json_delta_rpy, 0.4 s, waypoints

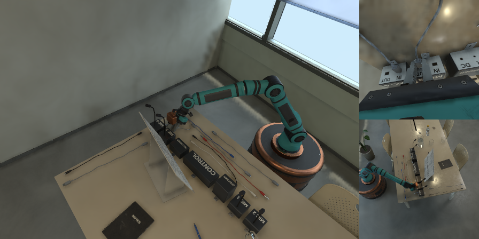R 990 -395 792, 49 7 -87, -15 99 0, 15. Base. Camera 1573 468 1929, -42 -57 -71, -84 53 7

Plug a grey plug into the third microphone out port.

{"arm": {"position": {"x": 11.8, "y": 1.9, "z": 0.2}, "rotation": {"roll": -0.1, "pitch": -0.2, "yaw": 0.3}, "grip": 0.00}, "base": {"forward": 0.1, "left": 0.0, "turn_left": 0.0}}
